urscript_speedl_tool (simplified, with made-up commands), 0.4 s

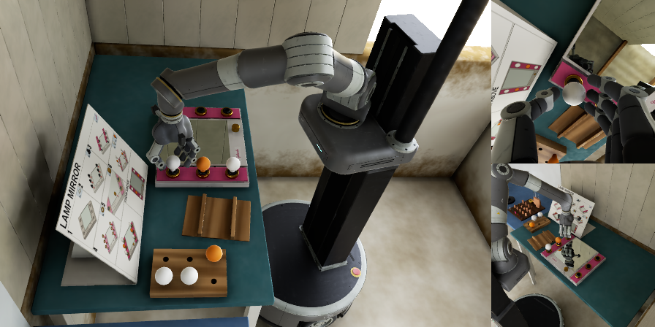R -119 987 906, 0 100 0, 81 0 59, 49, tips 0 -37 176, 30 34 178, 0 36 178, -30 35 178. Base. Camera 1923, 8 73 68, 99 -11 0

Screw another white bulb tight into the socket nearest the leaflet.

speedl(in_tool([-0.006, 0.000, 0.000, 0.00, 0.00, -2.18]), a=5)
rq_move(173)
set_thumb([0.000, 0.000, 0.000])
set_index([0.000, 0.000, 0.000])
set_middle([0.000, 0.000, 0.000])
set_ring([0.000, 0.000, 0.000])
set_base([0.000, 0.000, 0.000])
